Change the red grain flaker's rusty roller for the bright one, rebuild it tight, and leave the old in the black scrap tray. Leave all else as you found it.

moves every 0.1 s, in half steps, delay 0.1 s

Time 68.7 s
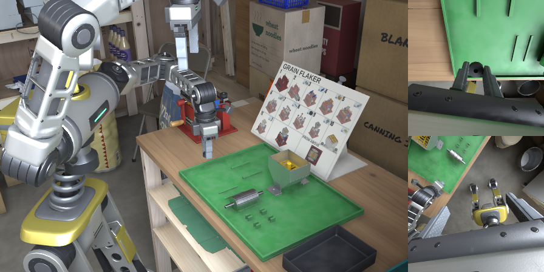C528 R487583489500600500482500402110e436548442 L494686548500600501517501402027e460630611

L503570471498572500500e517532479
L501558492498554500500
L500542502500536498500
L498524502500522498500
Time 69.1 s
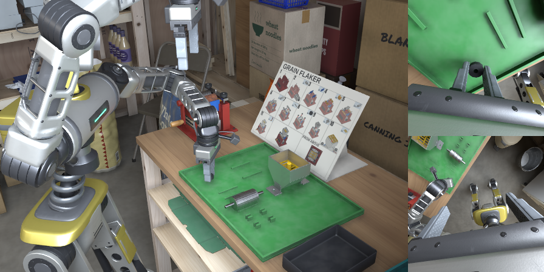C528 R487583489500600500482500402110e436549442 L495701540500600500464500407027e465638605

L500510500500510500500
L500504500
hold
hold
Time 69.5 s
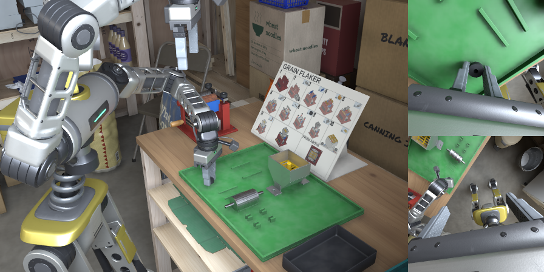C528 R487583489500600500482500402110e436549442 L495704540500600500454500411027e465639605

L500504500500500500515
hold
L500504500500498500500
hold
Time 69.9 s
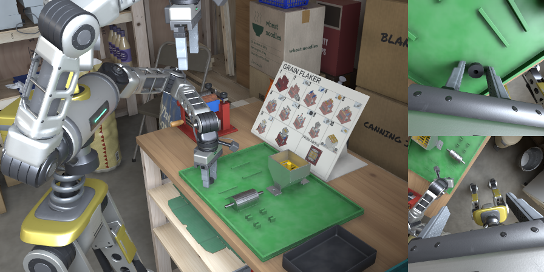C528 R487583489500600500482500402110e437549442 L495704540500600500454500411042e465639605

L500492500500502500500
L500478500500508500500
L501458504500516500500
L497434509500524500500
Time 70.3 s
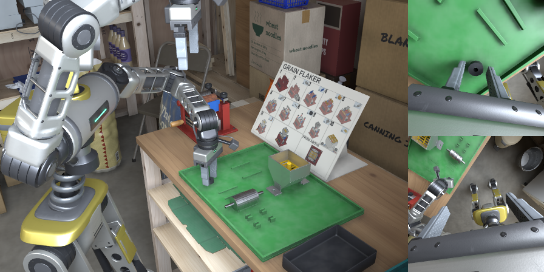C528 R487583489500600500482500402110e437549442 L495701540500600500451500413042e465639605

L492418528500534500500
L488416561500544500500
L482422588500548500500
L476430601500546502500
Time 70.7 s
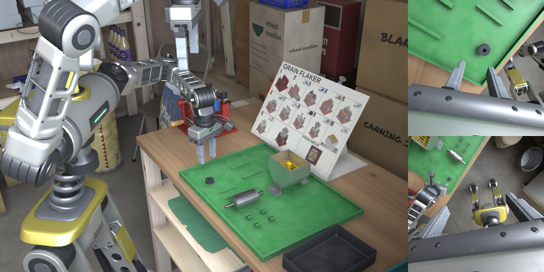C528 R487583489500600500482500402110e437549442 L493685550501600500429501430042e460629611

L475436608500546502500
L478438609500548500500
L478438609500548500500
L476438609502546502500
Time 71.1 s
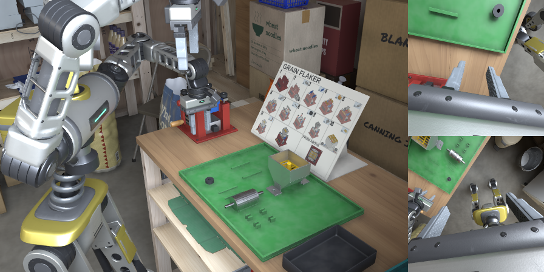C528 R487583489500600500482500402110e437549442 L488670572501600500409500458042e438612621

L476444611502548502500e408458495
L477454615500548500500e413472490
L473466620500548500500e425478486
L472474624502550502500e439486488
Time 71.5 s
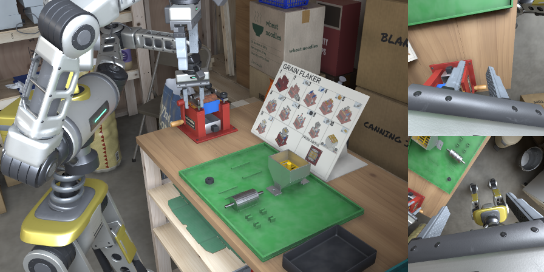C528 R487583489500600500482500402110e437549442 L483659597501600500400501491042e416602620

L474484624502550502500e456490489
L474492626502548500500e468496491
L474498626502548500500e481502495
L474500624502548502500e494504499
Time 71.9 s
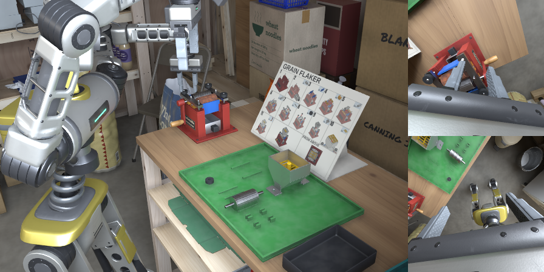C528 R487583489500600500482500402110e437549442 L477656623501600500403501526042e406600618

L476508611502546502500e505510503
L481518594502542500500
L487536567502538500500
L493554534502532502500
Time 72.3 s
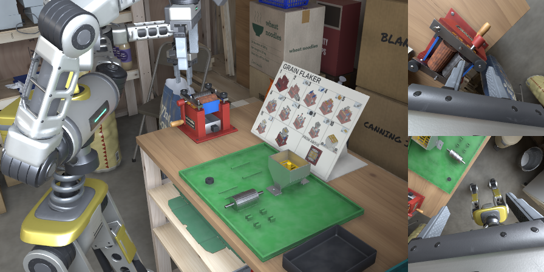C528 R487583489500600500482500402110e436549442 L473658646501600500416501555042e405602618

L500556510502526502500
L502540502502516500500
L502522500500508500500
L502508500500504500500
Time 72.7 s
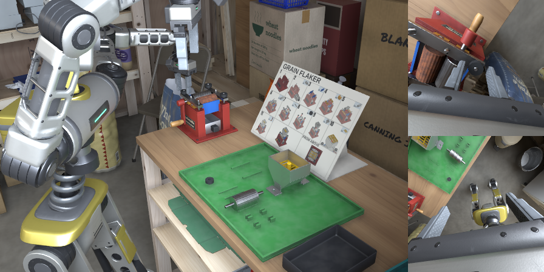C528 R487583489500600500482500402110e436549442 L472668648500600500426500568042e407604619

L500502500
hold
hold
L500500500500500500460
L500500500500500500460
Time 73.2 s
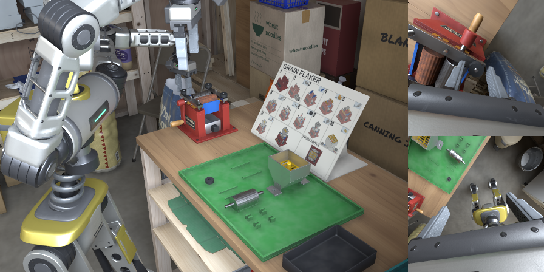C528 R487583489500600500482500402110e436549442 L472669648500600500427500568042e407604619

L500500500500500500464
hold
L500500500500474500500
L500500500500428500500
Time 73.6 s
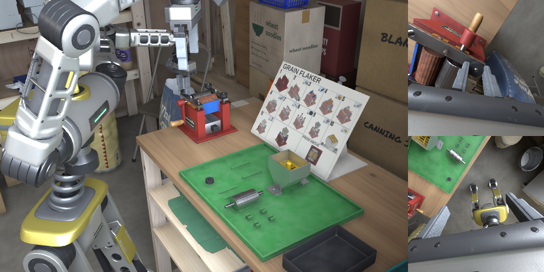C528 R487583489500600500482500402110e436549442 L472669648500600500427500569026e407604619

L500500500500396500500e500498500
L500500500500384500500
L502500500500382500500
L502500500500382498500
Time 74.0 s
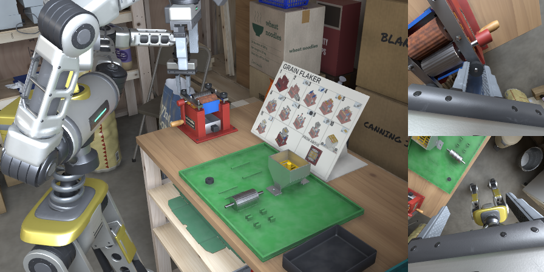C528 R487583489500600500482500402110e436548442 L472669648500600500400500510026e407603619

L502500500500382498500e500494498
L502502500500382500500
L502502500500384498500
L502502500500384498500e500492498
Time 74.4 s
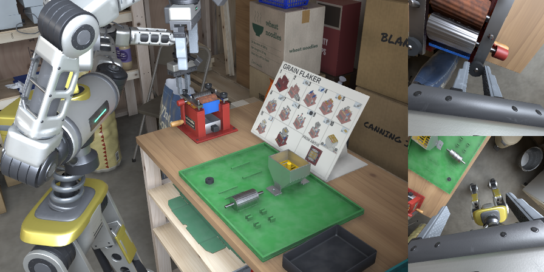C528 R487583489500600500482500402110e436549442 L472669648500600500428500430026e408601619

L502502500500384500500
L502502500500382500500
L502502500500382500500e504492499
L502502500500384500500
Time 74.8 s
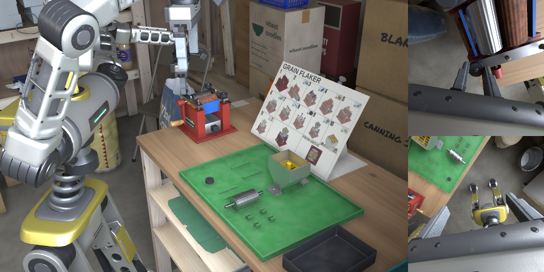C528 R487583489500600500482500402110e436549442 L472669648500600500506500400026e409598618

L502502500500384500500
L502502500500384500500e504488497
L502502502500382500500
L502502502500382500500e504490497
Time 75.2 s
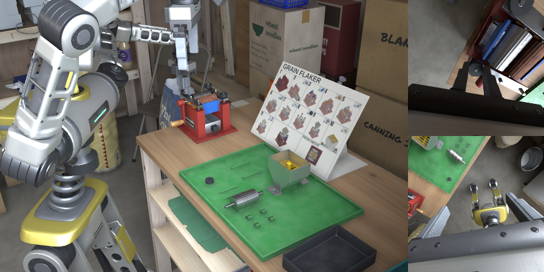C528 R487583489500600500482500402110e436549442 L472669648500600500579500439026e409596618

L502502502500384500500
L502502502500384500500
L500502502500382500500e506486497
L500502502500382500500
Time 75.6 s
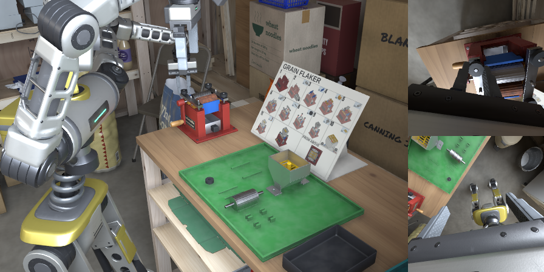C528 R487583489500600500482500402110e437549442 L472669648500600500598500520026e411593617

L500502500500384500500
L500502500500384500500e508486497
L500502500500382500500
L500502500500382500500
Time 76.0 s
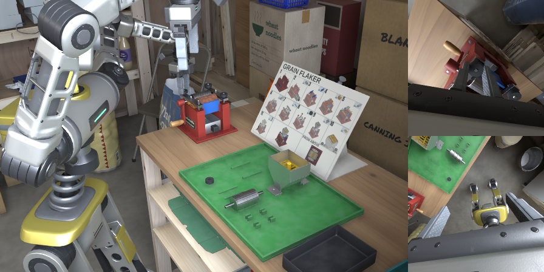C528 R487583489500600500482500402110e436549442 L472669648500600500548500588026e412590616

L500502500500410500500
L500502500500456500500
L500502500500488500500e498504500
hold
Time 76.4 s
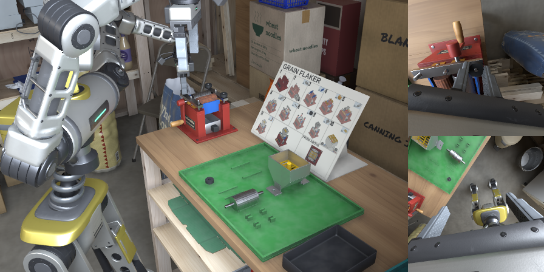C528 R487583489500600500482500402110e436548442 L472669648500600500488500599026e414586615

hold
hold
L500502500500500500511
hold
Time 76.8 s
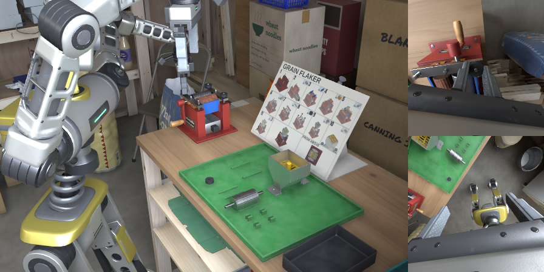C528 R487583489500600500482500402110e436549442 L472669648500600500487500599026e414587615

hold
hold
L500500500500528500500
L500500500500574500500
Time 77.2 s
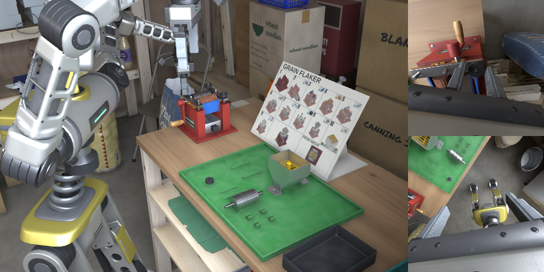C528 R487583489500600500482500402110e436549442 L472669648500600500489500599037e414587615

L500500500500606500500
L500500500502618500500e487522506
L500500500502620500500
L500502500500620500500
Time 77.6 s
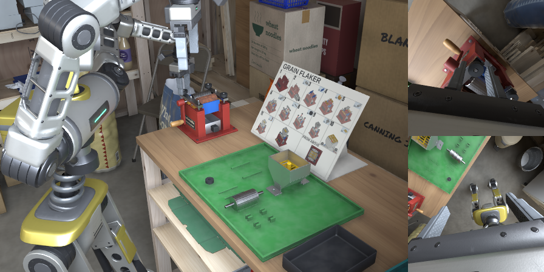C528 R487583489500600500482500402110e437549442 L472669648500600500561499579037e412590616

L500500500500620500500
L500500500500620500500e493518505
L500500500500620500500
L500500500502620500500
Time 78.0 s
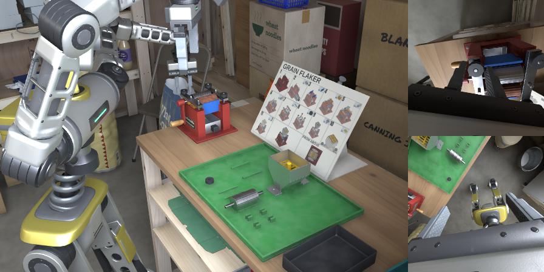C528 R487583489500600500482500402110e437549442 L472669648500600500600500503037e410594617

L500500502502620500500e494516503
L500500500500620502500
L500500500500620502500
L500500500500620500500
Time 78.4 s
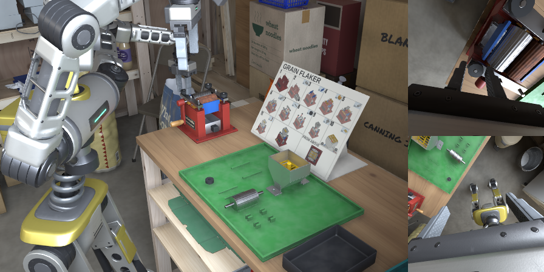C528 R487583489500600500482500402110e436549442 L472669648500600500566500424037e409597618

L500500500500618500500e494516503
L500500500500618500500
L500500500500620500500
L500500500500620500500
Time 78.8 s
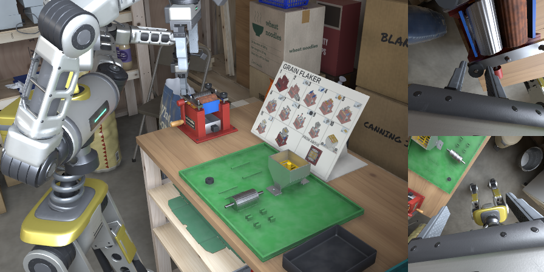C528 R487583489500600500482500402110e436549442 L472669648500600500484500401037e408599618

L500500500500620500500e496514503
L500500500500620500500
L500500500500620500500
L500500500500620500500
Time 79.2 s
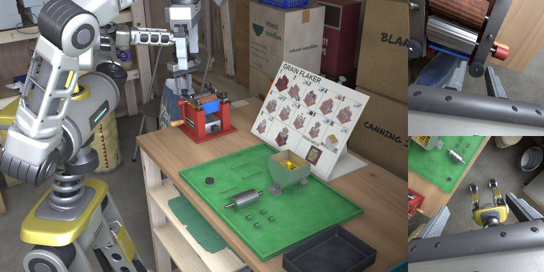C528 R487583489500600500482500402110e436548442 L472669648500600500413500450037e408601619

L500500500500620500500e496512501
L500500500500620500500
L500500500500620500500
L500500500502620500500e496508501
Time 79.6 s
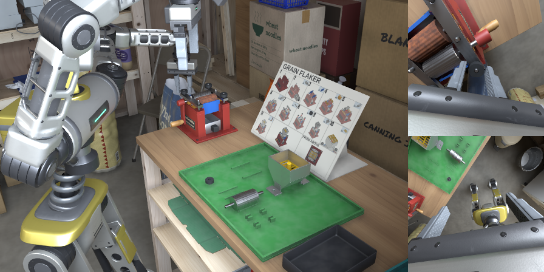C528 R487583489500600500482500402110e436549442 L472669648500600500406500535037e407603619

L500500500502592500500
L500500500500546502500
hold
hold
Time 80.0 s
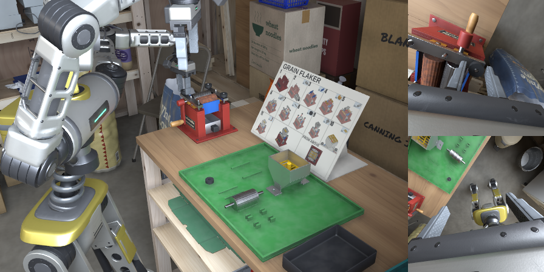C528 R487583489500600500482500402110e436549442 L472669648500600500438500578037e407604619

hold
L500500500500500500463
hold
hold
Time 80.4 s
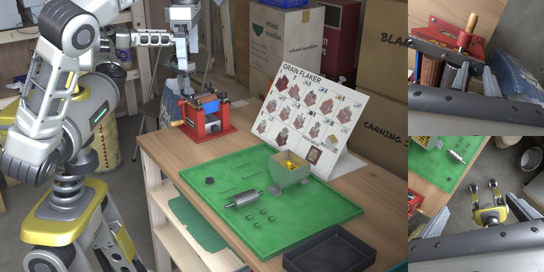C528 R487583489500600500482500402110e436549442 L472669648500600500438500578028e407604619

hold
L500500500500474498500
L500500500500426498500
L500500500500392500500e498496498
L500500500500382500500
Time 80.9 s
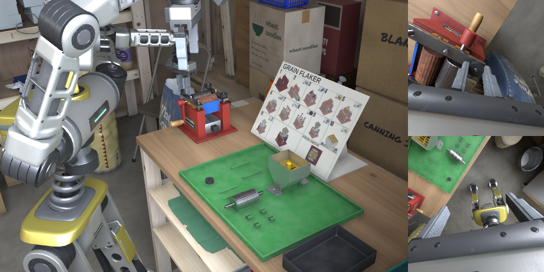C528 R487583489500600500482500402110e437549442 L472669648500600500421500561027e407603619

L500500500500382498500
L502500500500380498500e498496498
L502500500500380498500
L502500500500380498500
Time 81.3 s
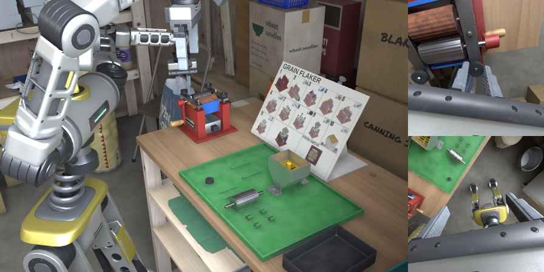C528 R487583489500600500482500402110e436549442 L472669649500600500402500478027e407602619

L502500500500380498500
L502500500500380498500e500492498
L502500500500380498500
L502500500500380498500
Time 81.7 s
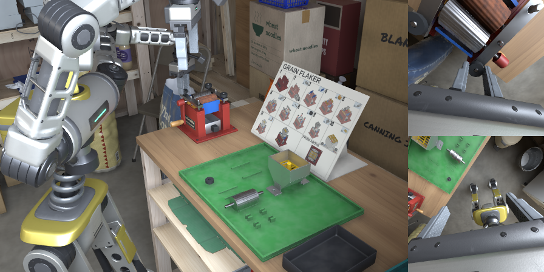C528 R487583489500600500482500402110e436549442 L472669648500600500455500411027e408600618

L502500500502380500500e500492498
L502500500502380500500
L502500500500380498500
L502500502500380500500
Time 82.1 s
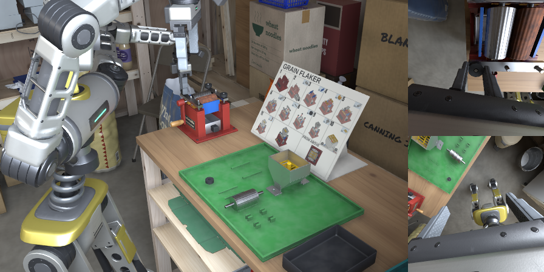C528 R487583489500600500482500402110e437549442 L472669648500600500540500408027e409598618

L502500502500380500500e504490497
L502500502502380500500
L502500502500380500500
L502500502500380500500e504488497
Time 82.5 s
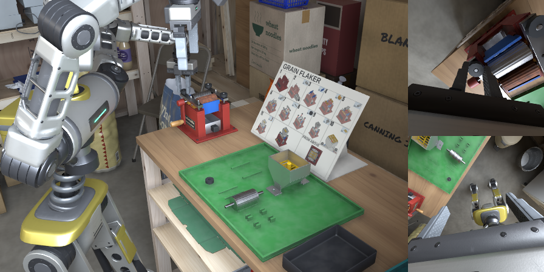C528 R487583489500600500482500402110e436549442 L472669648500600500596500473027e410595618

L500500502500380500500
L500500502500380500500
L500500502500380500500
L500500502500380500500e508486497
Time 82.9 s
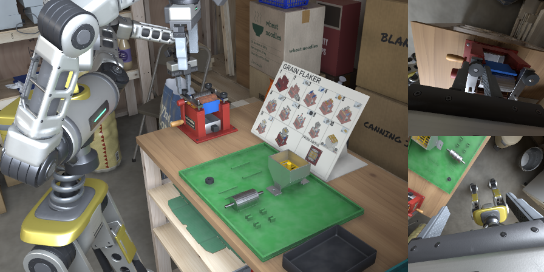C528 R487583489500600500482500402110e436549442 L472669648500600500582500557027e411592617

L500500502500380500500
L500500500500380500500
L500500500500408500500
L500500500500454500500e502496498
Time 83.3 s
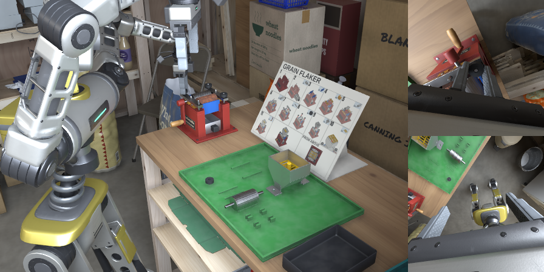C528 R487583489500600500482500402110e436549442 L472669648500600500508500600027e413588616

hold
hold
hold
L500500500500500500510
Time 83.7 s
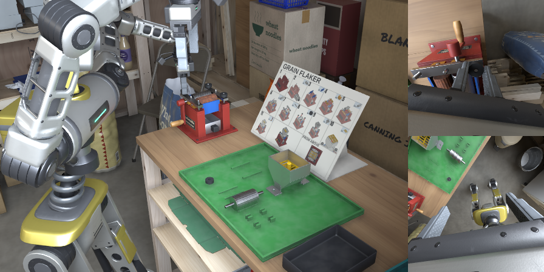C528 R487583489500600500482500402110e436549442 L472669648500600500488500599027e413587615

hold
hold
hold
L500500500500526500500
L500500500500574500500
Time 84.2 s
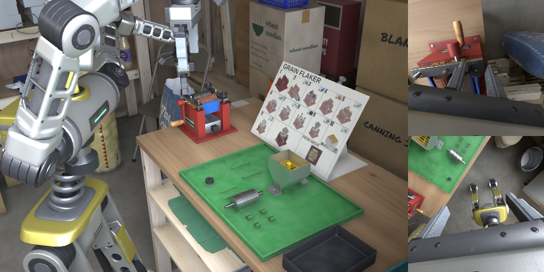C528 R487583489500600500482500402110e437549442 L472669648500600500487500599037e414587616

L500502500500608500500
L500502500500618500500e489520506
L500500500500618500500
L500500500502620500500
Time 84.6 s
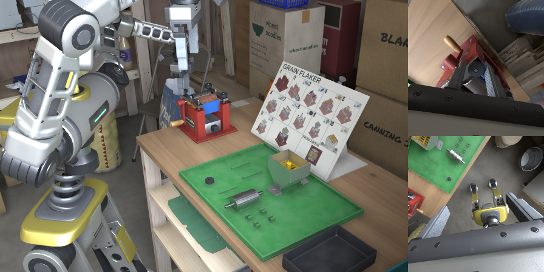C528 R487583489500600500482500402110e436549442 L472669648500600500552500585037e412590616

L500500500502620500500e490518504
L500500500500620500500
L500500502500620500500
L498500500502620502500e492516503
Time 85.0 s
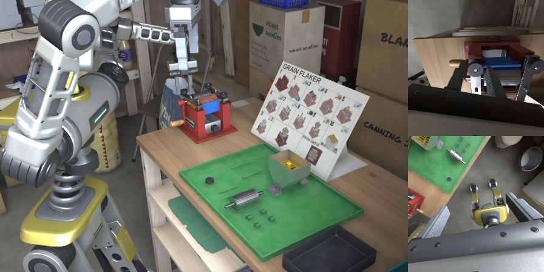C528 R487583489500600500482500402110e437549442 L472669648501600500599499514037e410594617

L500500500502620500500
L500500500500620500500
L500500500500618500500
L500500500500618500500e496512503
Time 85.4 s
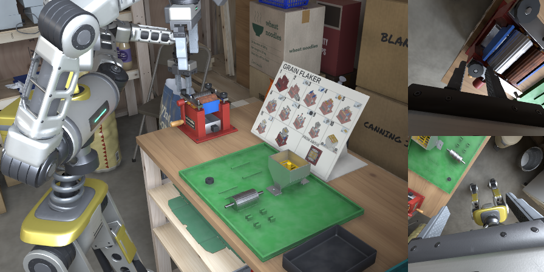C528 R487583489500600500482500402110e437549442 L472669649500600500573500432037e409597618

L500500500500620500500
L500500500500620500500
L500500500500620500500e496514503
L500500500502620500500
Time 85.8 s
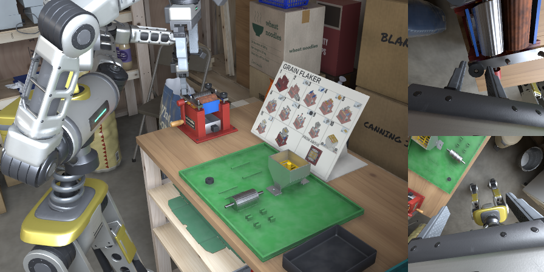C528 R487583489500600500482500402110e437549442 L472669648500600500494500400037e408599618

L500500500502620500500
L500500500500620502500e500510502
L500500500500620502500
L500500500500620500500
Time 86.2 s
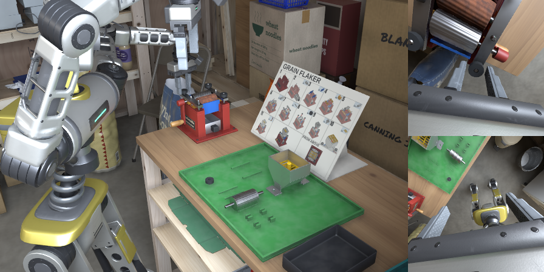C528 R487583489500600500482500402110e436549442 L472669648500600500419500441037e408601619

L500500500500620500500e496510501
L500500500500620500500
L500500500500618500500
L500500500500618502500e500510502
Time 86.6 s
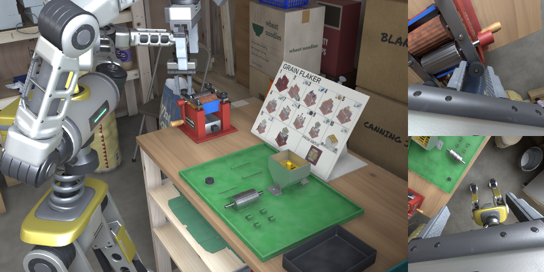C528 R487583489500600500482500402110e436549442 L472669648501600500403500525037e407603619

L500500500500594502500
L500500500500548500500
hold
hold
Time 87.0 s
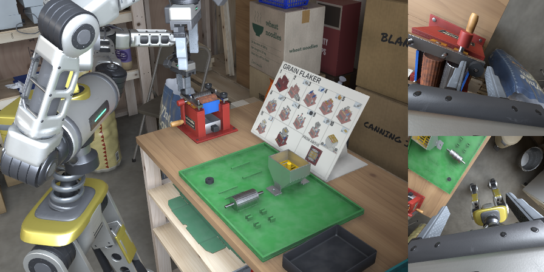C528 R487583489500600500482500402110e436549442 L472669648500600500438500578037e407604619

hold
L500500500500500500463
hold
hold
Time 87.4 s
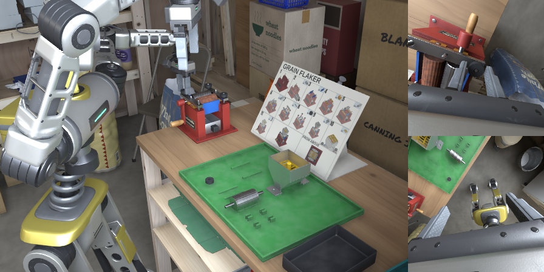C528 R487583489500600500482500402110e436549442 L472669648500600500438500579028e407604619

hold
L500500500500472500500
L500500500500426500500
L500500500500392500500e502496500
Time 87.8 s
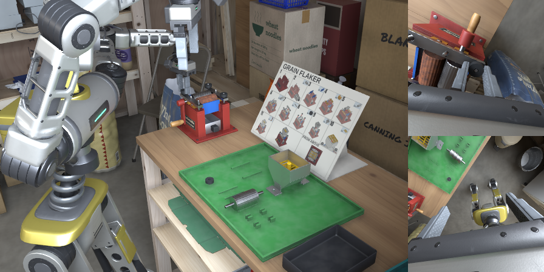C528 R487583489500600500482500402110e436549442 L472669648500600500427500568028e407604619

L500500500500382500500
L500500500500380500500
L500500500500380500500e502494500
L502500500500380500500
